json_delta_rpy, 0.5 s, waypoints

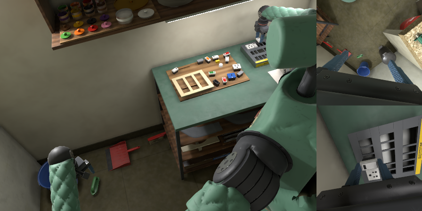R 558 -1015 921, 0 0 -100, -82 57 -1, 45. L 649 499 1094, 0 0 -100, 0 100 0, 110. Base. Camera 16 539 2076, 49 -43 -76, -76 -64 -12

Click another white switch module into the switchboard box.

{"right": {"position": {"x": 0.1, "y": 0.4, "z": -26.8}, "rotation": {"roll": 0.4, "pitch": 0.0, "yaw": -0.9}, "grip": 0.32}, "left": {"position": {"x": 0.0, "y": -0.3, "z": 0.2}, "rotation": {"roll": 0.1, "pitch": 0.1, "yaw": 0.0}}, "base": {"forward": 0.0, "left": 0.1, "turn_left": 0.0}}
